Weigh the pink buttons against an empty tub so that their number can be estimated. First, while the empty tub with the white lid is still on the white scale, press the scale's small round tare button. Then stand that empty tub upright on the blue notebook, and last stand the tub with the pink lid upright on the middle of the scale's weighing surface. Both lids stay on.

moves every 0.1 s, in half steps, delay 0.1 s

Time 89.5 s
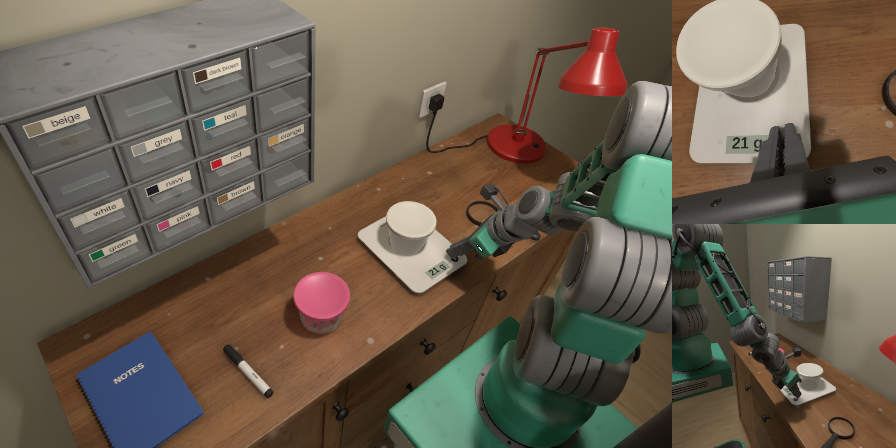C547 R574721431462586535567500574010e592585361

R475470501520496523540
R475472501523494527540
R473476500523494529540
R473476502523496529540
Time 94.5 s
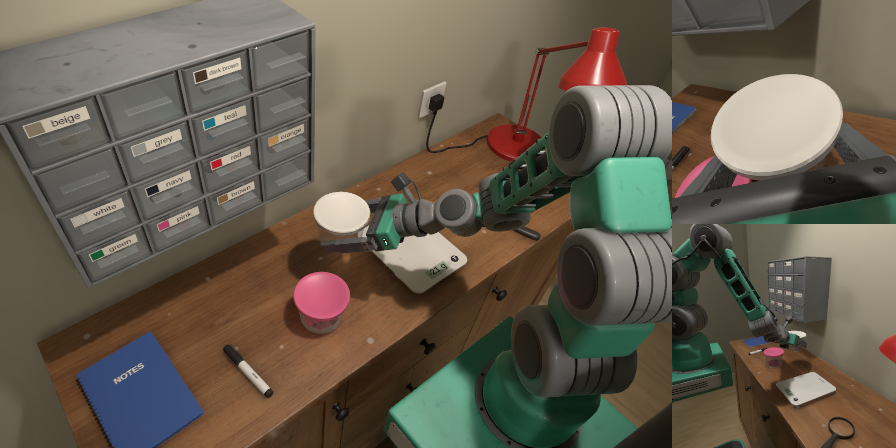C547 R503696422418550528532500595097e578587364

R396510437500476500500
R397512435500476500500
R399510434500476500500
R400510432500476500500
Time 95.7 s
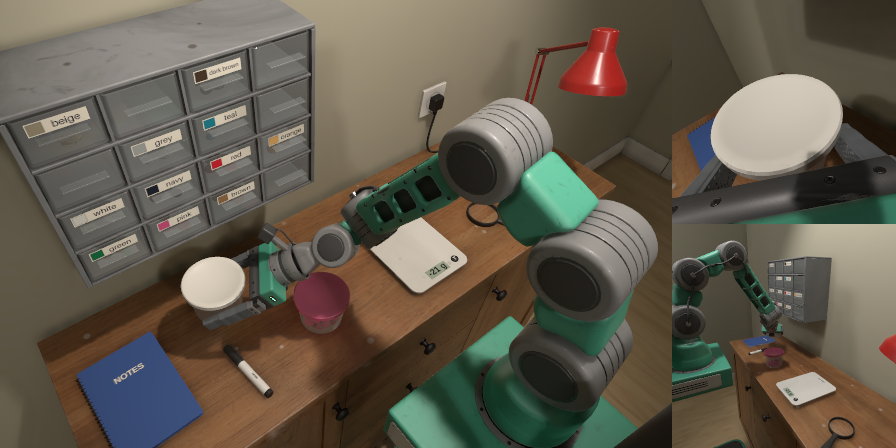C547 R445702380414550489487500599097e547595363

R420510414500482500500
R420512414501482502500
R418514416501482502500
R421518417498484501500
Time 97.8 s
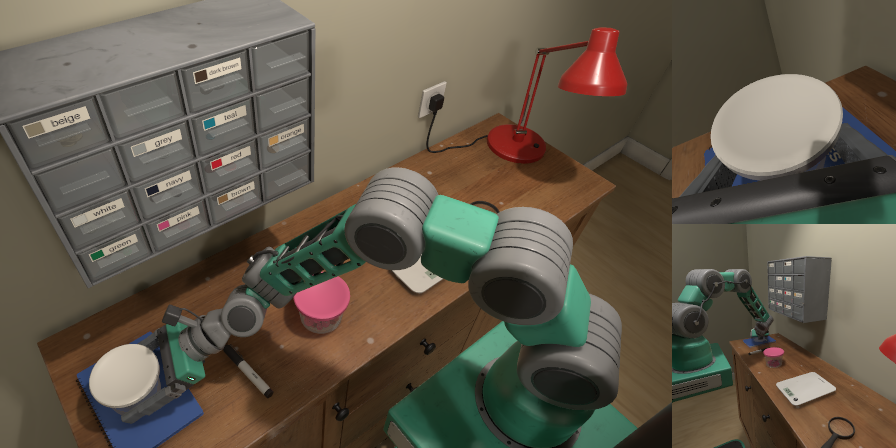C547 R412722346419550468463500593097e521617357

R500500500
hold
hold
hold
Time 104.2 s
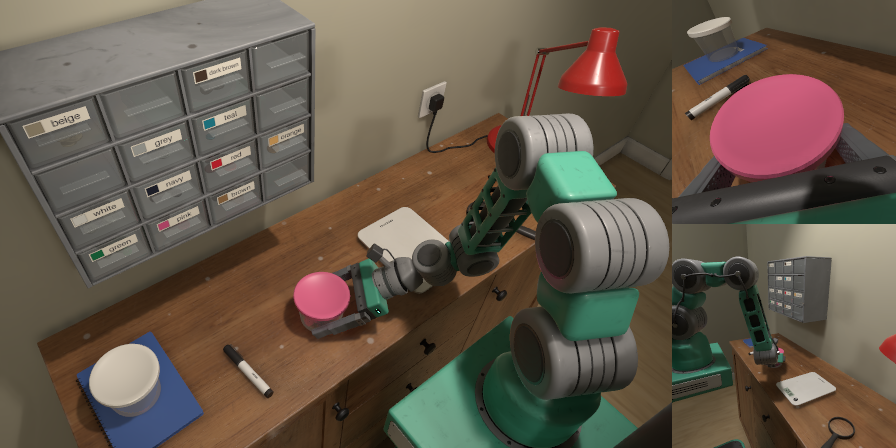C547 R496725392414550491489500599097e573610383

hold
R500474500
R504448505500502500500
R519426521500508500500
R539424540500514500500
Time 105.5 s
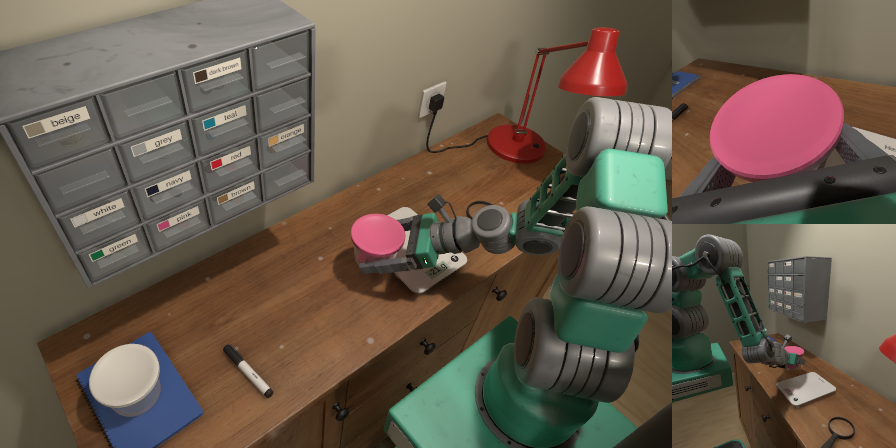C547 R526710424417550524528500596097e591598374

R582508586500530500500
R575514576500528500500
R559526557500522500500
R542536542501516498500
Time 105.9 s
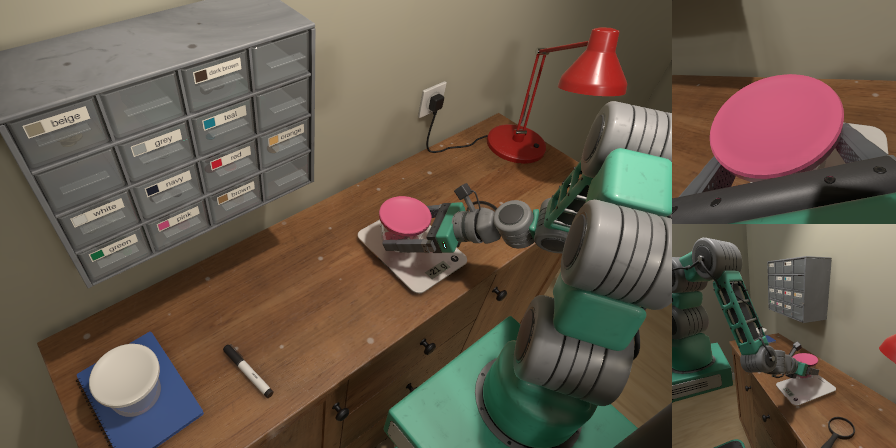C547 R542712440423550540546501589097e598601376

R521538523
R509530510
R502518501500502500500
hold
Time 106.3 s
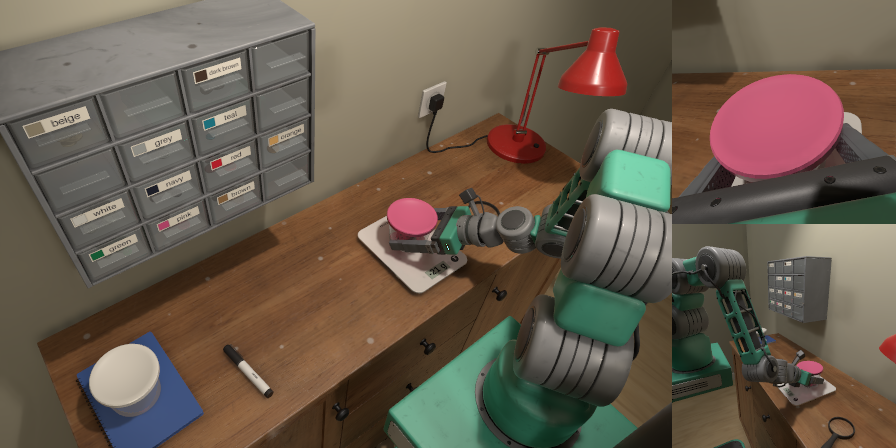C547 R546719444425550543550500587097e601606379

hold
hold
R500502500
R500506500
R500510500
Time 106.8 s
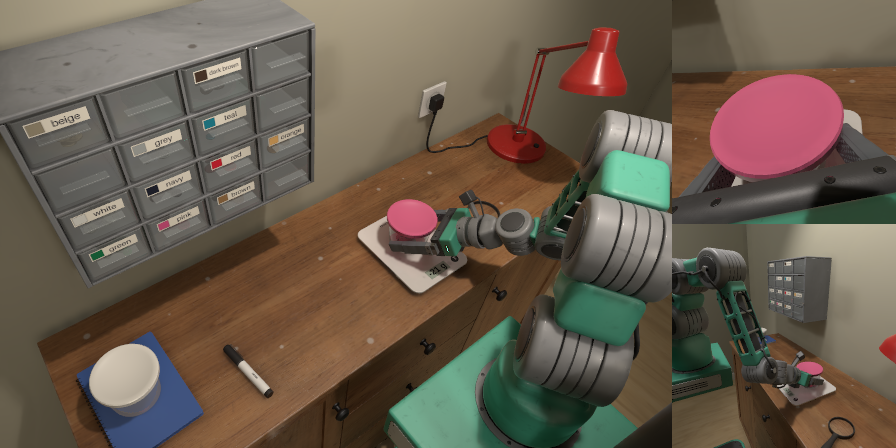C547 R546719444425550544551500586097e601607380

R500510500
R500510500
R500510500
R500500500
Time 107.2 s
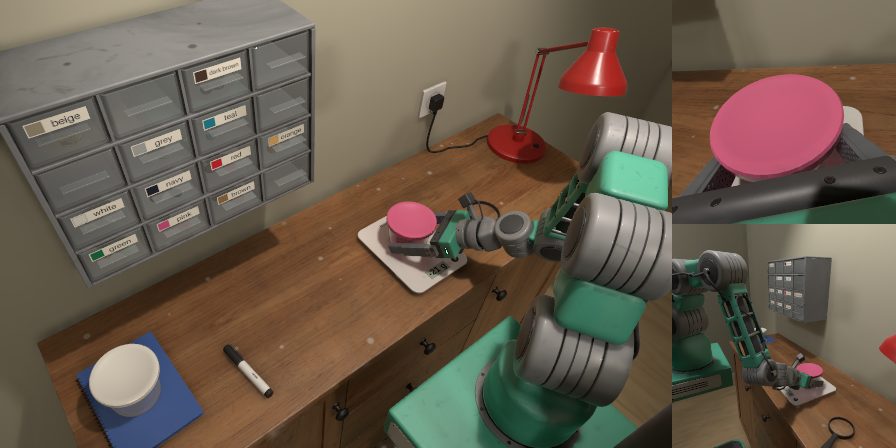C547 R546721444425550544551500586097e601609380

hold
hold
hold
hold
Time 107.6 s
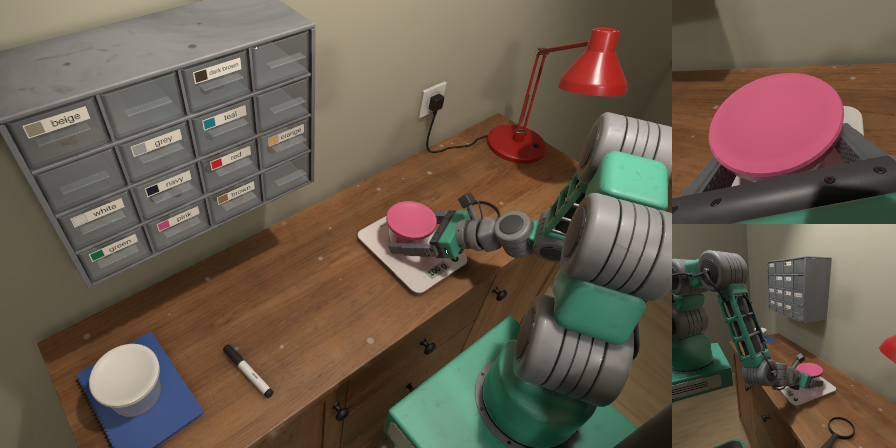C547 R546721444425550544551500586097e601608380

hold
R500500500500500500513
hold
hold
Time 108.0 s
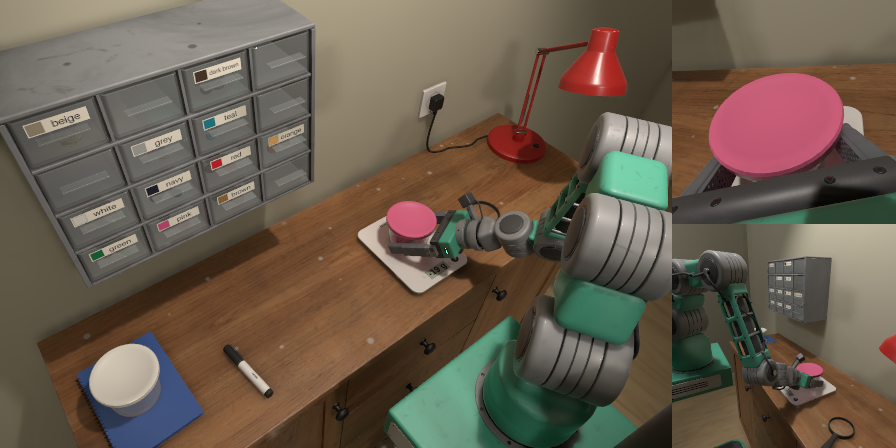C547 R546721444425550544551500586097e601608380

hold
hold
hold
hold
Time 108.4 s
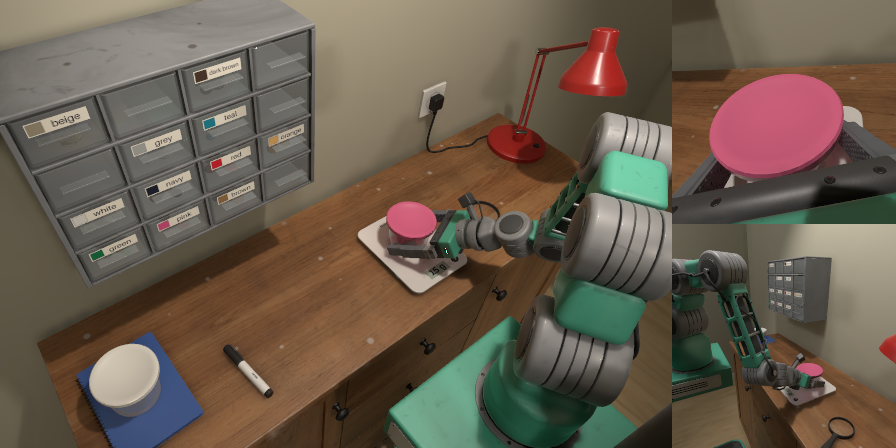C547 R546721444425550544551500586110e601608380

hold
R516488491
R534476479
R555462469
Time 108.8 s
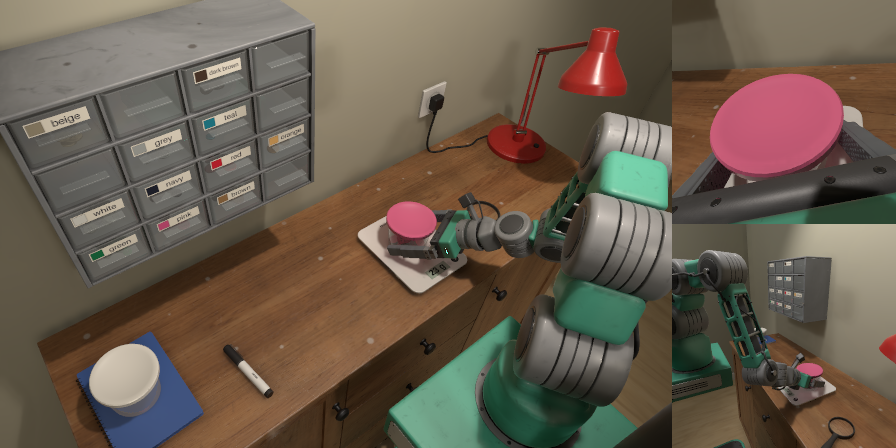C547 R547720444425550544551500586110e602608380

R564454462
R564438462
R555426467
R541422475
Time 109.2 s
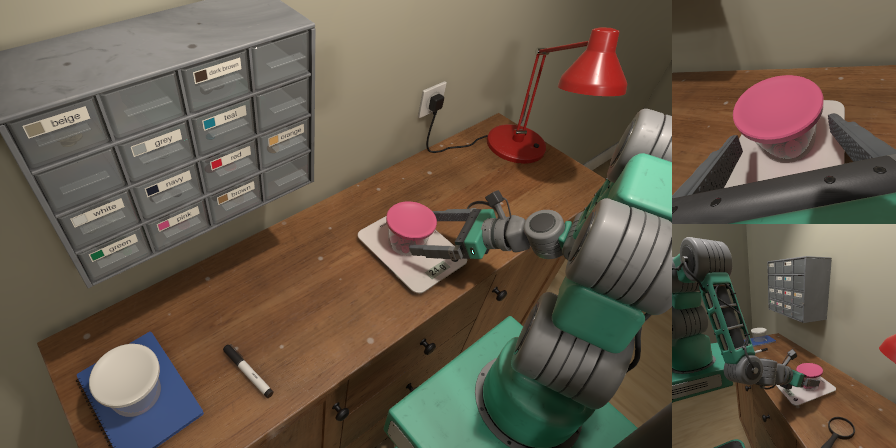C547 R558711437426550544551500586110e606601371

R528424483
R519436488
R514446492
R510460493
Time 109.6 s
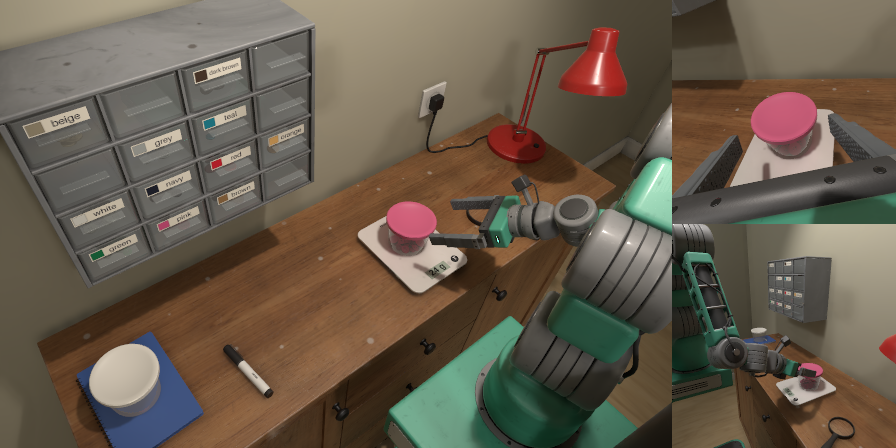C547 R565697433426550544551500586110e604591360

R507472496
R504486499
hold
R500500500
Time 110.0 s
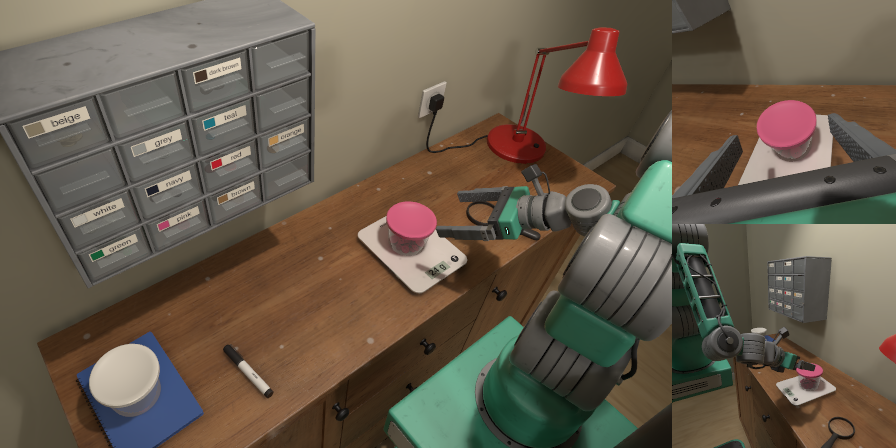C547 R567691432426550544551500586110e603588356

hold
hold
hold
hold
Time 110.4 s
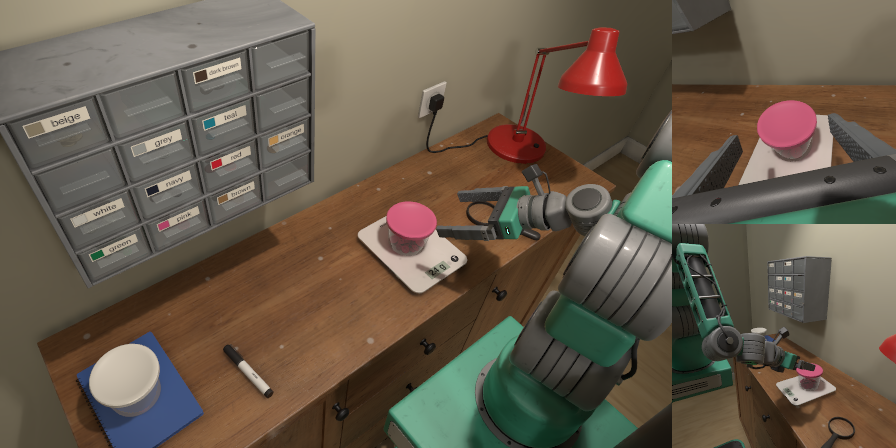C547 R567691432425550544551500586110e603588357

hold
hold
hold
hold
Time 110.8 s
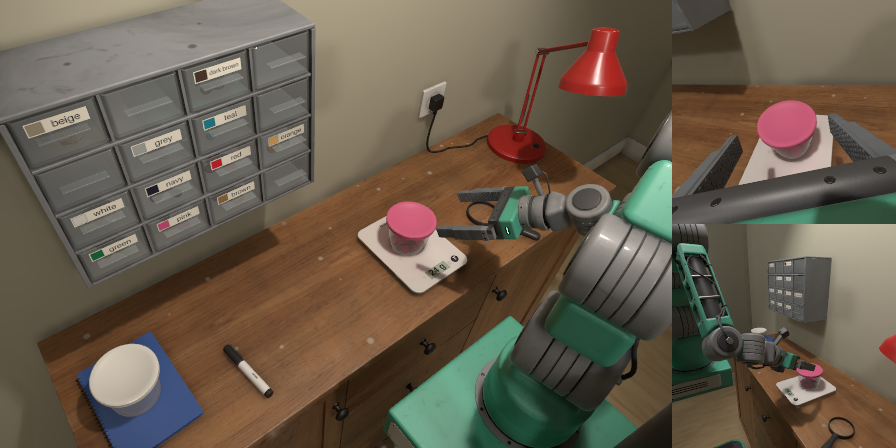C547 R567691432425550544551500586110e603588357

done
